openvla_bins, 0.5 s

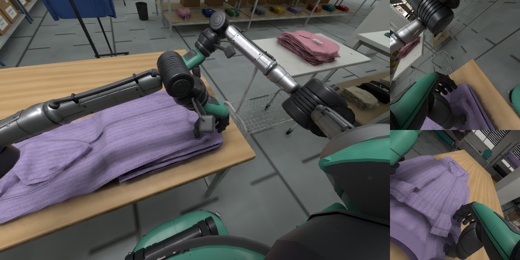R -37 -153 532, -12 60 79, -91 25 -32, 60, tips 15 9 124, 21 84 125, 4 84 125, -13 85 122, -28 87 109. L 42 4 428, -13 59 80, -91 26 -34, 59, tips 15 -10 124, 21 -84 125, 4 -85 125, -13 -84 122, -28 -87 109. Base. Head -22 44. Camera 425, 7 -58 -81

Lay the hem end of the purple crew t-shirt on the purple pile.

128 114 103 128 128 128 159 128 128 128 128 128 128 128 128 128 128 128 128 128 128 128 124 113 103 128 128 128 160 128 129 128 128 128 128 128 128 128 128 128 128 128 128 128 128 128 128 128 128
